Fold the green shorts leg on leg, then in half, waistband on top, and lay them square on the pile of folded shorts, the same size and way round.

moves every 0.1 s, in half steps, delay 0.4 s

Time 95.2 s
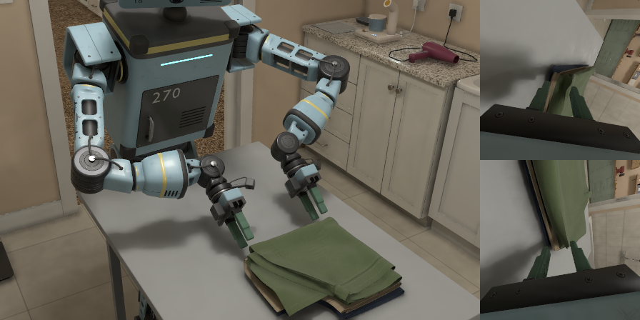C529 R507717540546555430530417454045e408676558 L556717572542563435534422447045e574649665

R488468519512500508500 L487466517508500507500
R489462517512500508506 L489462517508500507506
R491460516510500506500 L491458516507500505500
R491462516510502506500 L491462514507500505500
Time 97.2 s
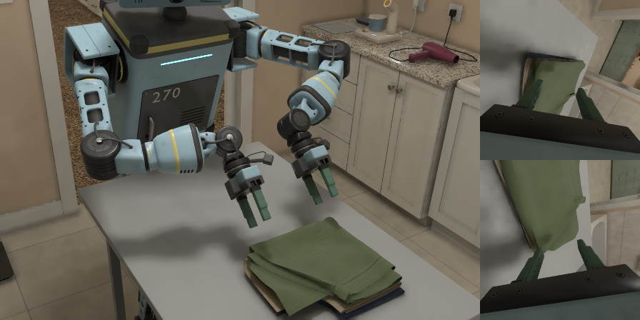C529 R516699533539570440538429442066e419664555 L560699560539570441539429441066e571637658

R510522481 L512520481496500499500
R508520488496500499500 L508520488
R503520495 L503520495498500498500
R498520500e498504500 L500520502
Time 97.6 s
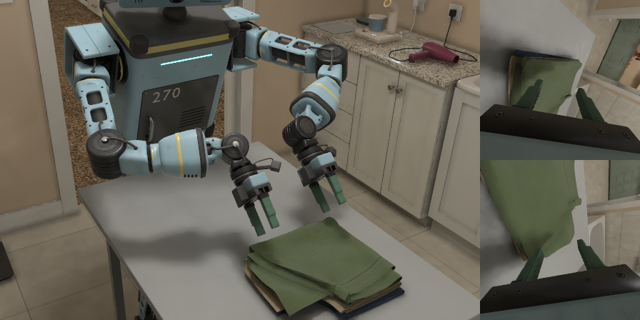C529 R520701526540569439537427443066e422665556 L563701553540568439537427443066e569640654

R497520505e498504500 L497522505
R497520505 L497520505
R497520507 L495518507
R495518507 L495518507
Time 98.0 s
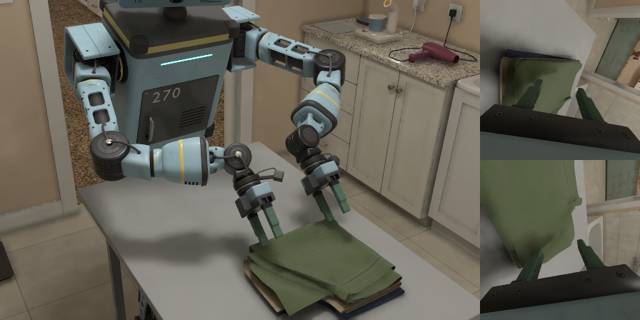C529 R522706524540567438537426444066e423666557 L565706551541567438537426444066e568643654

R495514507 L495516507
R493514508 L495516507
R494514510 L496514509
R494514510 L494514511
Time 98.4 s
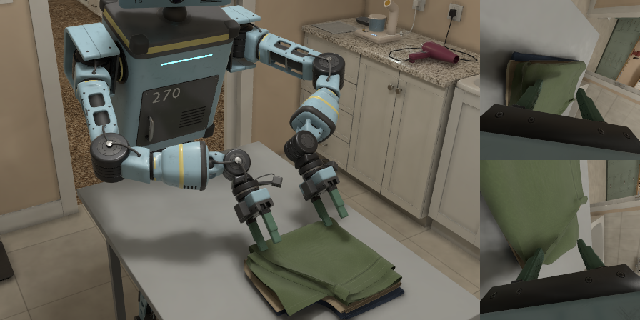C529 R521710525540567438537426444066e422668558 L564710552541567438537425444066e568646654

R494512510 L492512512
R494510510 L492512512
R495508507
L499508504
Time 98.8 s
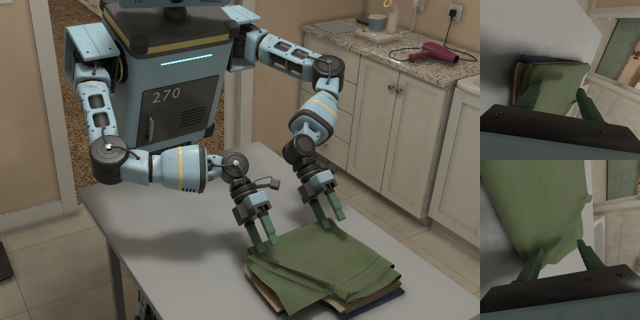C529 R520713527540567438537426444066e421670558 L563713554541567437537425444065e568647655

hold
hold
hold
hold
